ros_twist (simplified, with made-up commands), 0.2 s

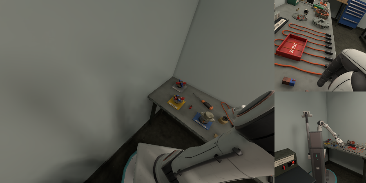R 247 -440 843, 16 -19 -97, -79 -61 -1, 23, tips 21 35 177, 22 97 178, 9 62 105, -14 57 94, -30 55 85. Base. Camera 19 166 1484, 67 10 -73, 14 -99 0

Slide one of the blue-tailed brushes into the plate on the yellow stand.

twist: {linear: {x: 0.010, y: -0.011, z: -0.053}, angular: {x: -0.02, y: 0.00, z: -0.02}}
gripper: {position: 0.023}
thumb: {thumb_x: 0.000, thumb_y: 0.000, thumb_z: 0.000}
index: {index_x: 0.000, index_y: 0.000, index_z: 0.000}
middle: {middle_x: 0.000, middle_y: 0.000, middle_z: 0.000}
ring: {ring_x: 0.000, ring_y: 0.000, ring_z: 0.000}
little: {little_x: 0.000, little_y: 0.000, little_z: 0.000}
cmd_vel: {linear: {x: 0.000, y: 0.000}, angular: {z: 0.00}}
